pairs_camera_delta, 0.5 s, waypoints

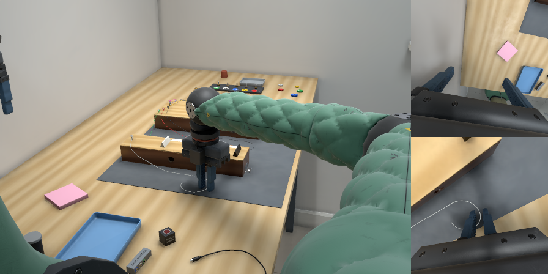R 2 119 1091, 2 91 41, 81 23 -54, 16. L -487 -70 970, 1 91 41, 94 13 -32, 110. Camera 1374, -2 -91 -41

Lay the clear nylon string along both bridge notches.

R: position x=+0 y=+2 z=+0 rotation rx=-0.1 ry=-0.4 rz=-0.2 grip=-6 | L: position x=+0 y=+0 z=+0 rotation rx=+0.1 ry=+0.0 rz=+0.0
